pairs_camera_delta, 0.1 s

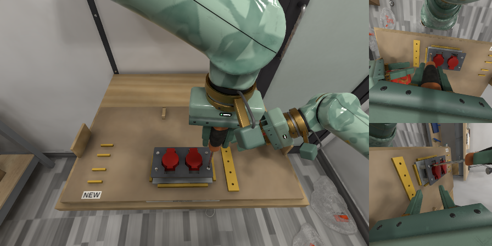R 144 53 452, -82 38 43, -57 -51 -64, 42. L 65 37 352, 0 64 77, -100 -7 6, 30. Base. Head 0 50. Camera 500, 0 -64 -77

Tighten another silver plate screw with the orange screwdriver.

R: position x=+0 y=+0 z=+1 | L: position x=+0 y=+2 z=+3 rotation rx=+0.0 ry=-18.0 rz=-21.4 grip=-30 | base forward=+0 left=+0 turn_left=+0.0
